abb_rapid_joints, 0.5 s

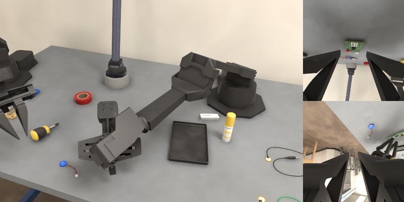R joints 37 17 101 39 19 -50, 479 -104 971, 45 60 -67, -81 59 -1, 18. L joints 34 64 34 38 114 -126, 402 98 880, -72 -18 -67, 25 -97 0, 52. Camera 906 278 1392, -82 -12 -56, -15 99 1
T_ROB_R: MoveAbsJ [36.7,17.0,101.0,39.4,19.3,-49.8], vmax, fine, tool0;
T_ROB_R: g_MoveTo 17.7;
T_ROB_L: MoveAbsJ [34.4,64.0,33.5,37.5,113.7,-125.6], vmax, fine, tool0;
T_ROB_L: g_MoveTo 52.0;

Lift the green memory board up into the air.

T_ROB_L: MoveAbsJ [33.9,66.7,30.7,37.2,113.9,-126.0], vmax, fine, tool0;
T_ROB_L: g_MoveTo 52.2;
